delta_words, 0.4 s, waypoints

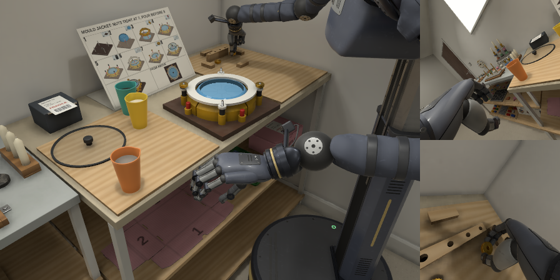R 105 558 1571, 0 100 0, 20 1 98, 22, tips 16 26 124, 24 62 125, 7 63 126, -10 40 63, -21 39 57. L 0 480 514, -50 87 0, 87 50 -1, 44, tips 15 -18 124, 21 -76 125, 4 -77 125, -12 -77 121, -27 -78 109. Base. Camera 1396, 0 56 83, 100 1 0

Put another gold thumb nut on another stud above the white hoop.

R left 7 up 49 near 40 ccw 6 close 15t500512497i499495498m499492497r500500496l500501497 L right 0 open 1t500500500i500500500m500500500r500500500l500500500 B500500500
